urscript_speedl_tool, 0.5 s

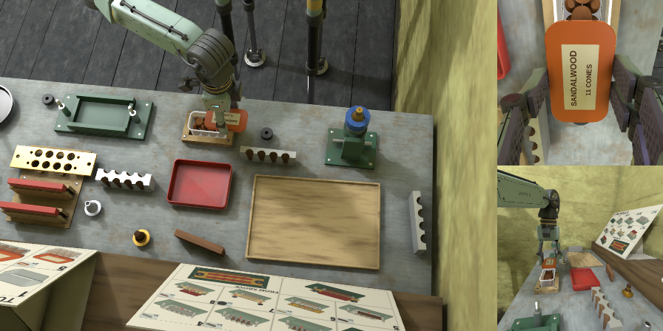R -137 1044 576, 0 100 0, 15 0 99, 56. Camera 1130, -7 92 40, 100 8 0

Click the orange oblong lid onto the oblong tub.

speedl(in_tool([0.086, 0.002, 0.033, 0.00, 0.00, 0.00]), a=5)
rq_move(159)
